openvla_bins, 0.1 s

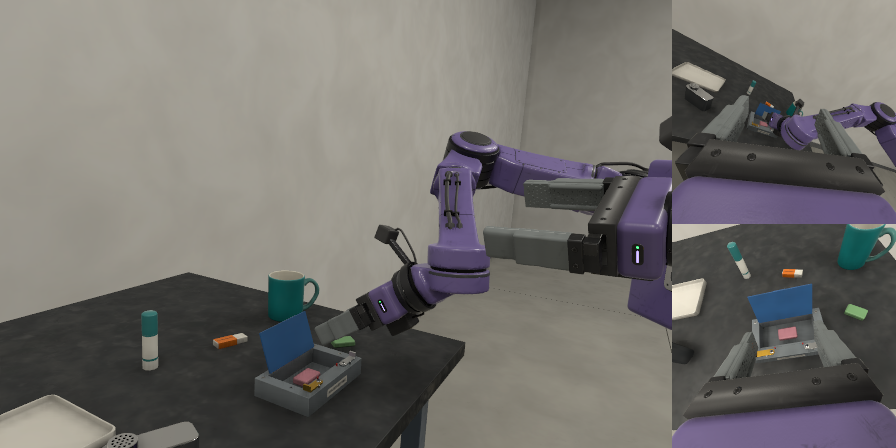R 8 153 734, -73 46 51, 52 -12 85, 80. L 179 -7 470, -76 -8 65, 61 -46 65, 94. Camera 391, 5 -98 -17

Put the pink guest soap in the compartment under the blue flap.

done
